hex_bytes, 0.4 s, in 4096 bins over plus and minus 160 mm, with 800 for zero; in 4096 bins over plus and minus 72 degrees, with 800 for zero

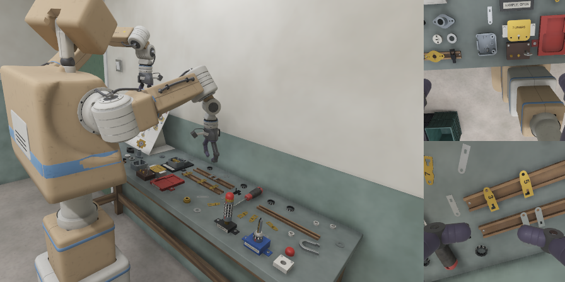R 25 425 1018, 6 100 3, -39 0 92, 42, tips 0 -30 130, 0 29 131. L -291 242 1185, 0 100 0, 71 0 -70, 126, tips 0 75 146, 0 -74 147. Base. Camera 569, 2 32 95, 100 -7 0

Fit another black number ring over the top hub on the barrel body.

80F7CF7FB7FC800800AA38008008008008008007E48267F3800800800000800800800800800800890884800
